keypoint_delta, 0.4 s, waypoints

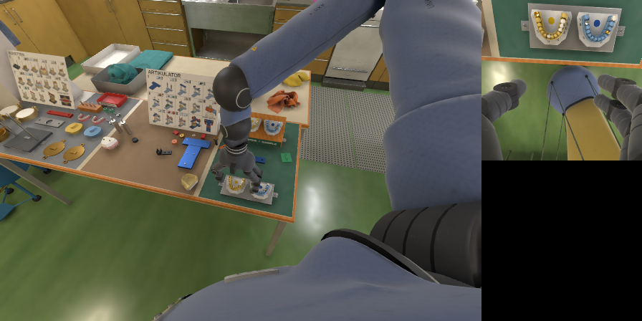R -14 586 357, -1 100 -1, 97 1 -24, 95, tips 0 -60 177, 15 58 178, -15 58 178. Base. Head -20 52. Camera 785, 0 79 61, 100 0 0

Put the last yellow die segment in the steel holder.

done
